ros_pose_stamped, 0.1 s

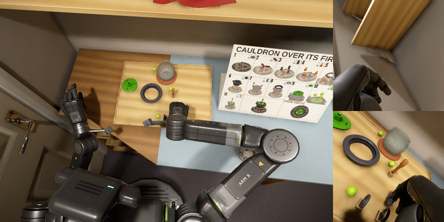R 447 -174 38, 1 0 -100, 100 -7 1, 24, tips 15 20 125, 15 73 125, 6 44 74, -10 40 66, -21 39 60. L 522 213 154, 94 26 -24, -23 -9 -97, 22, tips 15 -21 124, 15 -72 125, 7 -43 74, -10 -40 66, -22 -39 60. Base. Camera 120 -179 927, 37 4 -93, 1 -100 -4
right_pose: {position: {x: 0.4469, y: -0.1740, z: 0.0380}, orientation: {x: 0.730, y: 0.683, z: 0.000, w: 0.003}}
right_gripper: {position: 0.0236}
right_thumb: {thumb_x: 0.0154, thumb_y: 0.0198, thumb_z: 0.1246}
right_index: {index_x: 0.0153, index_y: 0.0732, index_z: 0.1255}
right_middle: {middle_x: 0.0062, middle_y: 0.0435, middle_z: 0.0745}
right_ring: {ring_x: -0.0103, ring_y: 0.0398, ring_z: 0.0661}
right_little: {little_x: -0.0211, little_y: 0.0387, little_z: 0.0598}
left_pose: {position: {x: 0.5218, y: 0.2133, z: 0.1536}, orientation: {x: -0.634, y: 0.470, z: -0.380, w: 0.483}}
left_gripper: {position: 0.0219}
left_thumb: {thumb_x: 0.0146, thumb_y: -0.0208, thumb_z: 0.1240}
left_index: {index_x: 0.0151, index_y: -0.0723, index_z: 0.1253}
left_middle: {middle_x: 0.0066, middle_y: -0.0432, middle_z: 0.0740}
left_ring: {ring_x: -0.0101, ring_y: -0.0400, ring_z: 0.0661}
left_little: {little_x: -0.0215, little_y: -0.0393, little_z: 0.0595}
base: {forward: 0.0000, left: 0.0000, turn_left: 0.000}

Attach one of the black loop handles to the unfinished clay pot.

right_pose: {position: {x: 0.4469, y: -0.1742, z: 0.0382}, orientation: {x: 0.730, y: 0.683, z: 0.000, w: 0.004}}
right_gripper: {position: 0.0185}
right_thumb: {thumb_x: 0.0154, thumb_y: 0.0248, thumb_z: 0.1246}
right_index: {index_x: 0.0153, index_y: 0.0682, index_z: 0.1255}
right_middle: {middle_x: 0.0062, middle_y: 0.0436, middle_z: 0.0747}
right_ring: {ring_x: -0.0104, ring_y: 0.0399, ring_z: 0.0660}
right_little: {little_x: -0.0214, little_y: 0.0386, little_z: 0.0599}
left_pose: {position: {x: 0.5217, y: 0.2134, z: 0.1536}, orientation: {x: -0.634, y: 0.470, z: -0.380, w: 0.483}}
left_gripper: {position: 0.0224}
left_thumb: {thumb_x: 0.0148, thumb_y: -0.0217, thumb_z: 0.1238}
left_index: {index_x: 0.0149, index_y: -0.0723, index_z: 0.1253}
left_middle: {middle_x: 0.0066, middle_y: -0.0433, middle_z: 0.0742}
left_ring: {ring_x: -0.0102, ring_y: -0.0400, ring_z: 0.0654}
left_little: {little_x: -0.0209, little_y: -0.0393, little_z: 0.0590}
